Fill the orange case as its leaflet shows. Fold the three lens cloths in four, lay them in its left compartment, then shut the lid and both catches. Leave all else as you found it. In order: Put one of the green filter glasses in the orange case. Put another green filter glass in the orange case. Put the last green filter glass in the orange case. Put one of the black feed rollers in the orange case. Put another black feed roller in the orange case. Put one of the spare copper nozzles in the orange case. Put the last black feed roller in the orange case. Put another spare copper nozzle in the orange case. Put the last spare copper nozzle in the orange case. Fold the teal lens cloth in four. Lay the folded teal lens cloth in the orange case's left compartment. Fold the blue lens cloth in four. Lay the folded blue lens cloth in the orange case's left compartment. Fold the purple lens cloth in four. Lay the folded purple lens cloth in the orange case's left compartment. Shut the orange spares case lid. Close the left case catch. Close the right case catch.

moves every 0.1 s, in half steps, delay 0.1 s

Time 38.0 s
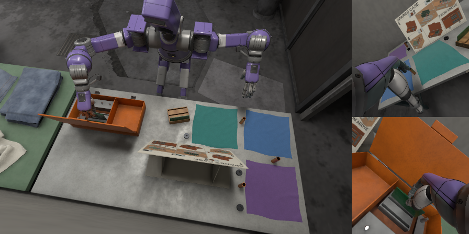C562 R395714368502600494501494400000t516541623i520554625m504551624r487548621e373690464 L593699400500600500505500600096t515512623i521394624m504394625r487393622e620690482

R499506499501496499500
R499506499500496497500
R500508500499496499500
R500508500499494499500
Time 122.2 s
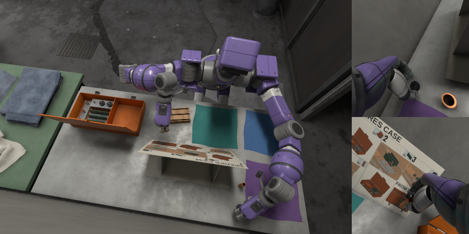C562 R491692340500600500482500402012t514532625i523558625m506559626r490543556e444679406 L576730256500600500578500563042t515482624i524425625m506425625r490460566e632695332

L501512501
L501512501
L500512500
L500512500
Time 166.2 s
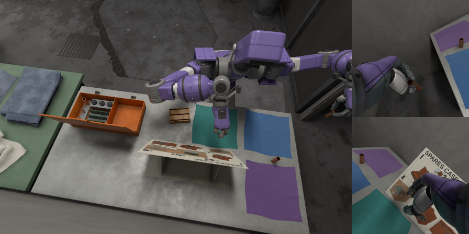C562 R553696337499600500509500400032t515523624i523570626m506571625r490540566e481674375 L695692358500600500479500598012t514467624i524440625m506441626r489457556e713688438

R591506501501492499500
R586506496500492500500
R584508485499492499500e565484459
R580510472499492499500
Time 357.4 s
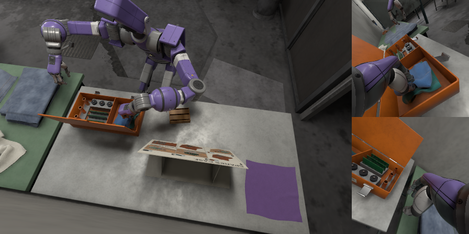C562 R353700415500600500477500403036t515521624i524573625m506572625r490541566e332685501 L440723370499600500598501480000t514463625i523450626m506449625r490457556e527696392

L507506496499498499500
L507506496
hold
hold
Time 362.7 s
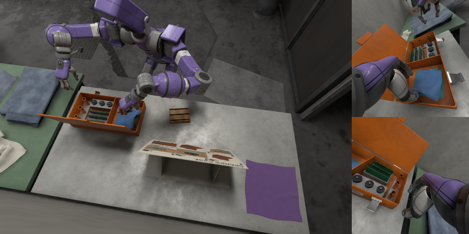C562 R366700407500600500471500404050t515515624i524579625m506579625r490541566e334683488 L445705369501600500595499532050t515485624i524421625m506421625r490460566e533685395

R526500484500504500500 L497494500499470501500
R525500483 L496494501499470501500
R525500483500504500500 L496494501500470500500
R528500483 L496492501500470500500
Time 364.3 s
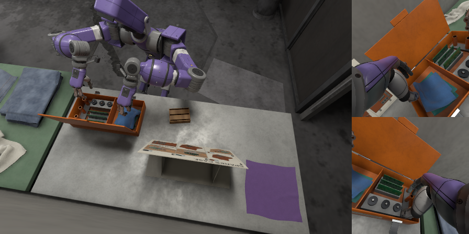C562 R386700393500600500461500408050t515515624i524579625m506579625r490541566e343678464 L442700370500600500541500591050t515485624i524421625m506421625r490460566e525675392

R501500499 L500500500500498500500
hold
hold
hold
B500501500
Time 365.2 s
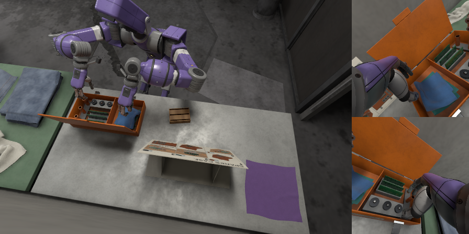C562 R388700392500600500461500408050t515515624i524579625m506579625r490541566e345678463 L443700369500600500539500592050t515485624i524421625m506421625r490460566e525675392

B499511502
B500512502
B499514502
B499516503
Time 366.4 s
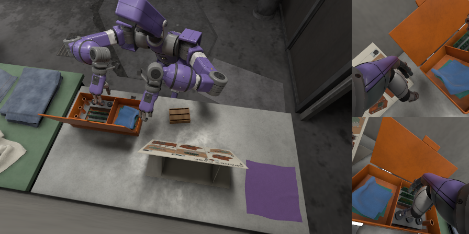C562 R413700383500600500463500407050t515515624i524579625m506579625r490541566e367678453 L469700361500600500537500593050t515485624i524421625m506421625r490460566e549675386

B498530505
B498532505
B498533505
B498535506
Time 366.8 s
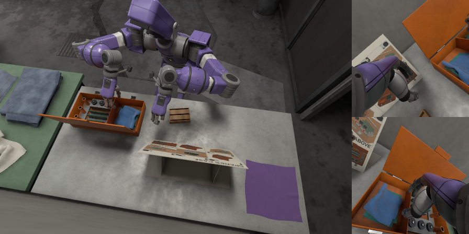C562 R428700378500600500465500406050t515515624i524579625m506579625r490541566e380678447 L484700357500600500535500594050t515485624i524421625m506421625r490460566e563675383

B498536506
B498537506
B498537506
B497538507
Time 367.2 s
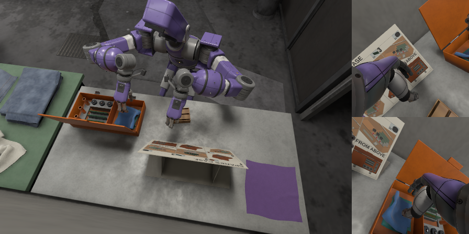C562 R444700372500600500466500406050t515515624i524579625m506579625r490541566e395678440 L501700352500600500534500594050t515485624i524421625m506421625r490460566e579675380

B497539507
B498539506
B498541506
B497541507
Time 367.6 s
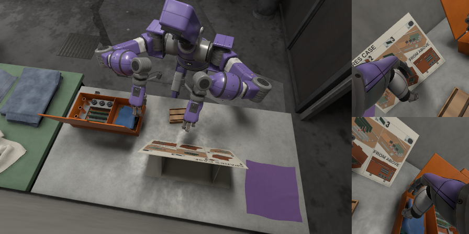C562 R460700367500600500468500405050t515515624i524579625m506579625r490541566e412678434 L517700348500600500532500595050t515485624i524421625m506421625r490460566e597675377

B497542507
B497542507
B498541507
R500500500 B498541507
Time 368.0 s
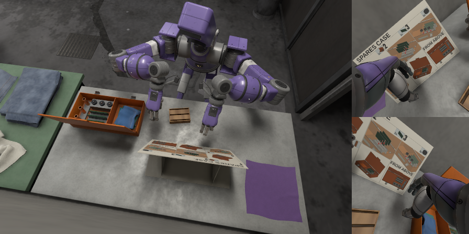C562 R483700360500600500470500405050t515515624i524579625m506579625r490541566e430678427 L540700343500600500530500595050t515485624i524421625m506421625r490460566e617675374

B497542507
B497542507
B497541507
B498541507
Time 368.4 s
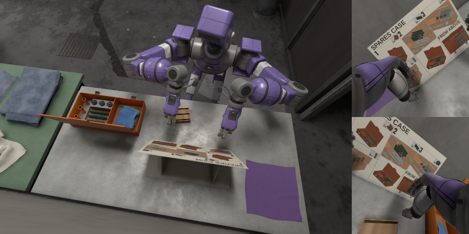C562 R503700355500600500472500404050t515515624i524579625m506579625r490541566e449678420 L560700339500600500528500596050t515485624i524421625m506421625r490460566e636675371

B498540506
B497540506
B497541507
B497540507
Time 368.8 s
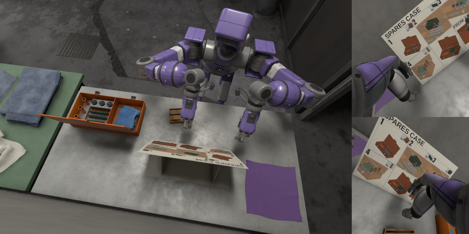C562 R519700351500600500474500404050t515515624i524579625m506579625r490541566e466678414 L577700335500600500526500596050t515485624i524421625m506421625r490460566e655675369

B498539507
B498538506
B498537506
B498536506
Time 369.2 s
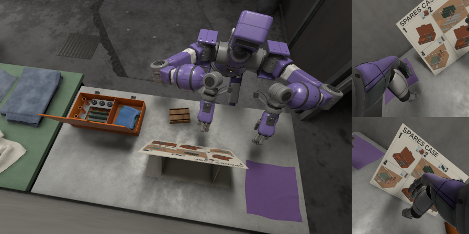C562 R540700346500600500476500403050t515515624i524579625m506579625r490541566e484678409 L598700331500600500524500597050t515485624i524421625m506421625r490460566e674675367

B498535506
B498534505
B498533505
B498531505
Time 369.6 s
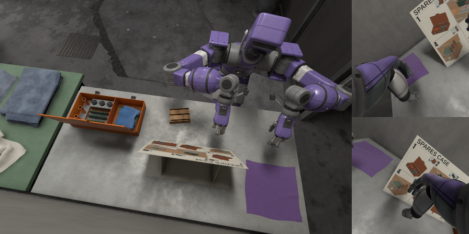C562 R557700342500600500478500403050t515515624i524579625m506579625r490541566e500678404 L615700329500600500522500597050t515485624i524421625m506421625r490460566e690675366

B498530505
B498529505
B498527505
B498526505
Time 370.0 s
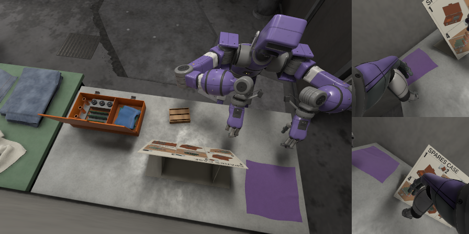C562 R571700339500600500479500402050t515515624i524579625m506579625r490541566e514678400 L630700327500600500521500598050t515485624i524421625m506421625r490460566e704675365

B498524504
B499523503
B499521503
B499519503
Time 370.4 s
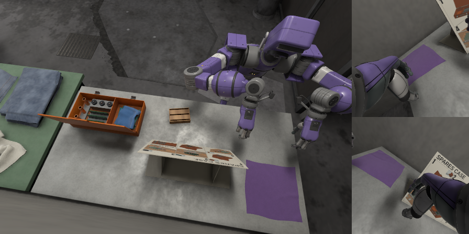C562 R583700337500600500480500402050t515515624i524579625m506579625r490541566e525678398 L641700326500600500520500598050t515485624i524421625m506421625r490460566e716675364

B499517503
B499515503
B499513502
B499511502
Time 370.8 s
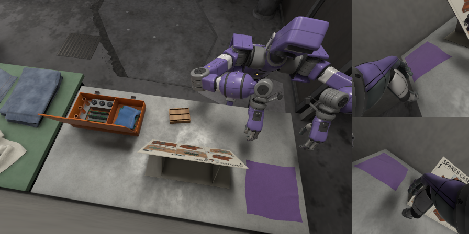C562 R591700336500600500481500402050t515515624i524579625m506579625r490541566e533678396 L650700325500600500519500598050t515485624i524421625m506421625r490460566e724675364

B499510502
B500508501
B500506501
B500504501
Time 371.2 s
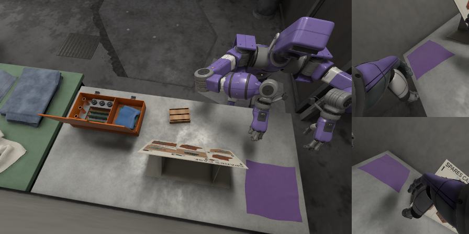C562 R595700335500600500481500402050t515515624i524579625m506579625r490541566e538678395 L654700324500600500519500598050t515485624i524421625m506421625r490460566e729675364

hold
hold
hold
hold
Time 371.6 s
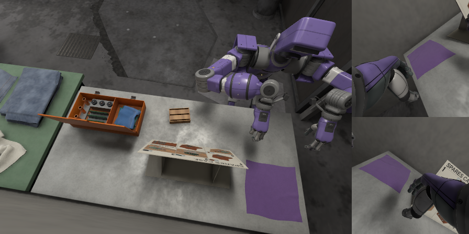C562 R596700335500600500482500402050t515515624i524579625m506579625r490541566e539678394 L655700324500600500518500598050t515485624i524421625m506421625r490460566e730675364

hold
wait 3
R500504489 L498504489
R498508474 L495510477
R497516459 L492516461
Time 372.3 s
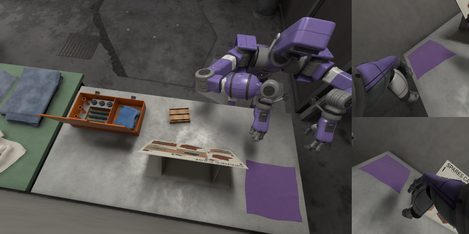C562 R596700334500600500481500402050t515515624i524579625m506579625r490541566e539678394 L655700323500600500518500598050t515485624i524421625m506421625r490460566e730675364

R496520446 L489520447
R498526433500498500500 L486524434
R497528423 L484528427500498500500
R497528421 L483528426e468508483
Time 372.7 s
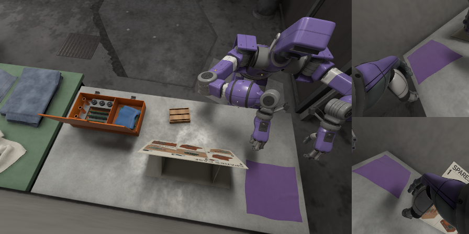C562 R595704323500600501482501402050t515515624i524579625m506579625r490541566e542680390 L653704313500600501518499598050t515485624i524421625m506421625r490460566e726677361

R496528422 L483528426497498500500
R496528422 L484526427
R496530419497498500500 L485528424
R496530419 L483530423
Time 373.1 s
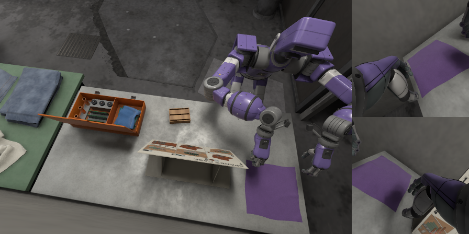C562 R595709309500600501482501402050t515514624i524579625m506579625r490541566e550683384 L649709299500600501517499598050t515485624i524421625m506421625r490460566e718680357

R497528421 L483528423499498501500
R497528421 L483528426
R497530423 L483530429497498500500
R497540438 L487540441
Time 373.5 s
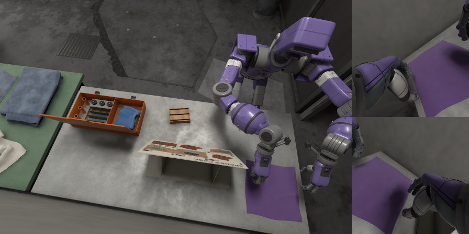C562 R594716290500600501483501401050t515514624i524579625m506579625r490541566e561685377 L646716281500600501516499599050t515485624i524421625m506421625r490460566e706683353

R498550453497498500500 L490550457e465516494
R500556473 L495554474
R500556489 L498554489
R500546497 L499546499
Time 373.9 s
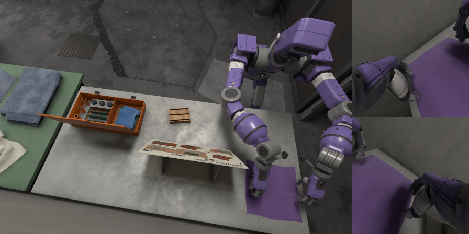C562 R594726280500600501484501401050t515514624i524579625m506579625r490541566e570689373 L644726271500600501516499599050t515485624i524421625m506421625r490460566e698687351

R500534500 L500534500
R500518500 L500516500
hold
L500500500
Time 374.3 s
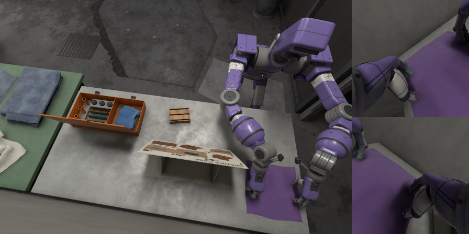C562 R594733279500600500484500401050t515514624i524579625m506579625r490541566e569693373 L644733271500600500516500599050t515485624i524421625m506421625r490460566e698691351

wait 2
R500502500 L500502500
R500506500 L500506500
R500508500 L500508500
R500508500 L500506500
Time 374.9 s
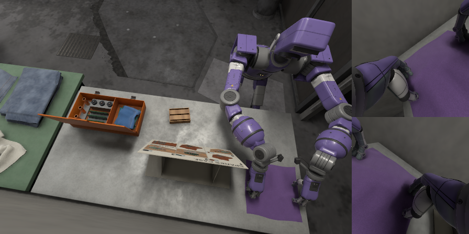C562 R594734279500600500484500401050t515514624i524579625m506579625r490541566e569693373 L643734271500600500516500599050t515485624i524421625m506421625r490460566e698691351

R500508500 L500508500
L500508500
R500510500
L500510500
Lm500500501
Rt500499500
Rm500500501 Lt500501501
hold
Rt500503500i500497500m500498500 Lt500497500i500502500m500502500
Rt500505500i500495500m500495500 L500510500t500495500i500505500m500505500
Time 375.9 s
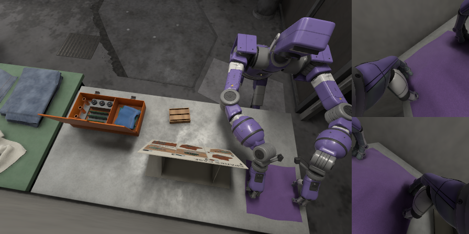C562 R594734279500600499484499401050t515515624i524579625m506579625r490541566e569693373 L643734271500600499516501599050t515485625i524421625m506421625r490460566e698691351

hold
Rt500505500i500495500m500495500 Lt500495500i500504500m500505500
R499508499t500504500i500495500m500495500 Lt500495500i500504500m500505500
Rt500504500i500495500m500495500 Li500504500m500505500
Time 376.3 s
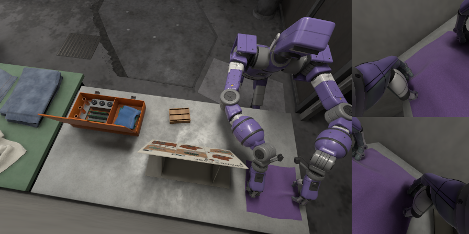C562 R594734279500600500484500401041t515518624i524573625m506574625r490541566e569693373 L643734271500600500516500599041t515482625i524426625m506427625r490460566e698691351

Rt500504500i500495500m500495500 Lt500495500i500504500m500505500
R499510499t500504500i500495500m500496500 L501508499t501495500i500504500m500505500
Rt500504500i500495500m500496500 Lt501495500i500504500m500504500
Rt500505500i500495500m500496500 Lt500494500i500504500m500505500
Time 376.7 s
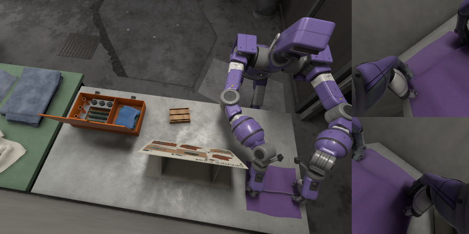C562 R594734279500600500484500401032t515521624i524567625m506568625r490541566e569693373 L643734272500600500516500599031t515478625i524431625m506433625r490460566e698691351

Ri500495500m500496500 Lt500495500i500504500m500505500
R499508499t500505500i500495500m500496500 L500510497t500494500i500504500m500505500
Rt500505500i500495500m500496500 Lt500494500i500504500m500505500
R499510499t500505500i500495500m500496500 Lt500494499i500504500m500505500
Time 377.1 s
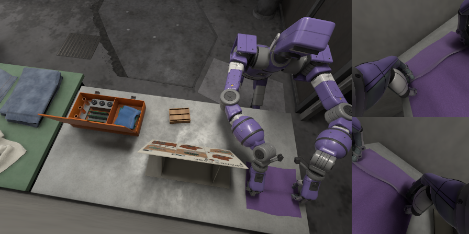C562 R594734279500600500484500401022t515525624i524561625m506563625r490541566e569693373 L643734271500600500516500599021t515473625i524436625m506439625r490460566e698691351

Rt500505500i500495500m500495500 Lt500494499i500504500m500505500
Rt500505500i500495500m500495500 Lt500494500i500504500m500505500
Rt500505500i500495500m500495500 Li500504500m500505500
Rt500505500i500494500m500495500 Lt500496500i500504500m500505500
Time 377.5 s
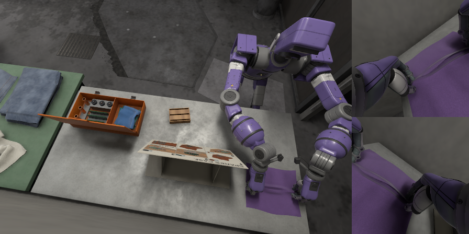C562 R594734279500600500484500401012t515530624i524556626m506558625r490541566e569693373 L643734271500600500516500599011t515468624i524441625m506444625r490460566e698691351

Rt500505500i500494500m500495500 Lt500494500i500505500m500505500
R499510499t500505500i500494499m500495500 Lt500494500i500505500m500505500
Rt500505500m500495500 L501508499t500494500i500505500m500505500
Rt500506500m500495500 Lt500492499i500505500
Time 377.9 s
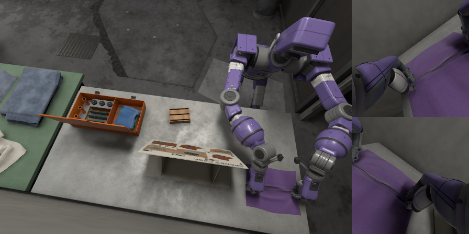C562 R594734279500600499484499401001t515534625i524549625m506552626r490541566e569693373 L643734271500600500516500599001t515464625i524446626m506450626r490460566e698691351

R499510499t500508497i498495498m500497498 Lt500493499i500506499
Rt502522492i496489496m499491495r500500498 Lt500494498i500504499
Rt503534484i494484492m498485490r500500497 Lt501481494i497507497m499508496r500500499
Rt504537482i493482491m498483490 Lt503469487i495512494m498514492r500500497
